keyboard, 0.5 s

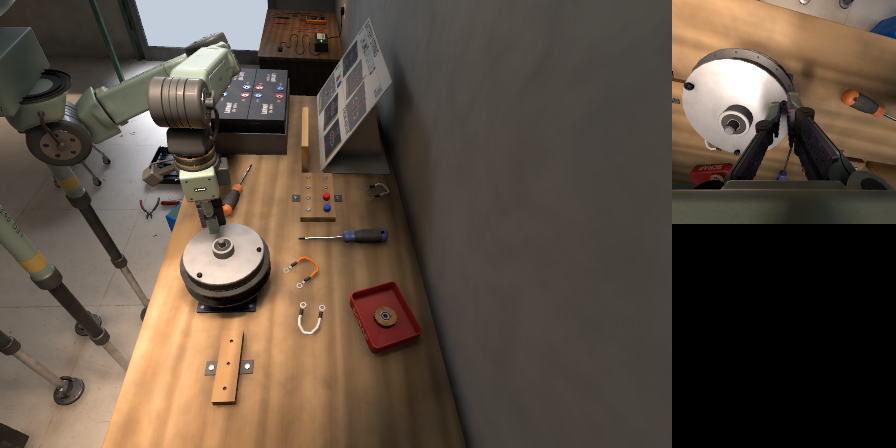R -200 518 475, 0 100 0, -26 0 96, 8. Camera 636, 5 73 68, 100 -7 0

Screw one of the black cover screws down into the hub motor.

> a3 s6 e62 x2
